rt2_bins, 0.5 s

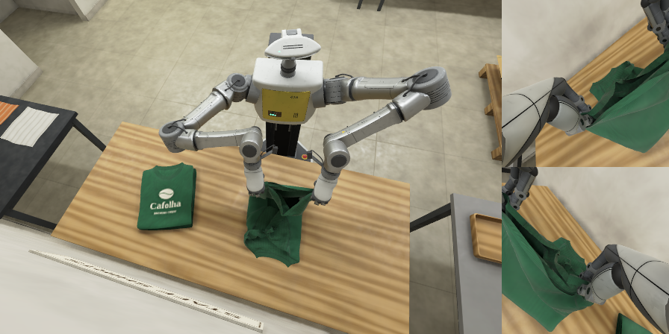R 552 -69 260, -17 -3 -99, 97 19 -17, 0, tips 17 41 134, 26 54 136, 8 56 138, -11 52 132. L 558 163 259, -17 3 -98, -97 18 17, 0, tips 18 -47 132, 27 -55 136, 7 -51 136, -11 -51 132. Base. Camera 937 9 1220, -44 -12 -89, -14 99 -6

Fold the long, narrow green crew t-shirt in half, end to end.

0 161 123 107 127 138 121 255 128 128 128 128 128 128 128 128 128 128 128 128 165 122 107 129 136 124 255 129 128 128 128 128 128 128 128 128 128 128 128 128 128 128
